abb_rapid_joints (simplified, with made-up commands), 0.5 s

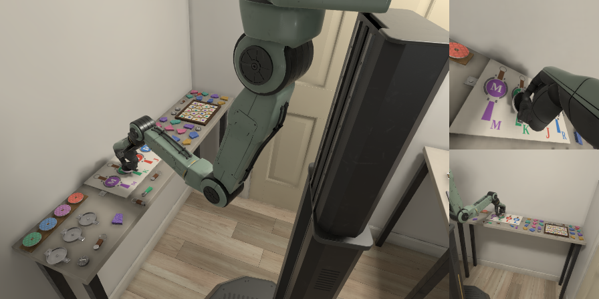R joints 27 10 96 -2 -68 0, 589 -251 42, -1 -3 -100, 89 -46 0, 0, tips 22 46 129, 25 64 131, 8 54 78, -14 51 69. Torso joints 748. Base. Camera 79 523 787, 13 -79 -60, -98 -18 3
MoveAbsJ [27.4,9.5,95.8,-1.7,-68.1,-0.4], v10, fine, tool0;
g_MoveTo 0.0;
Set_thumb [22.4,46.2,128.7];
Set_index [25.0,64.3,130.7];
Set_middle [8.2,53.7,78.1];
Set_ring [-13.7,51.1,69.1];
Set_torso [748.3];
Set_base [0.0,0.0,0.0];

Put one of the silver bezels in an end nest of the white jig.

MoveAbsJ [39.0,18.9,82.0,4.1,-63.0,-12.7], v300, fine, tool0;
Set_thumb [23.4,51.7,125.8];
Set_index [26.0,58.8,127.8];
Set_middle [8.2,53.8,75.6];
Set_ring [-13.7,51.7,68.1];
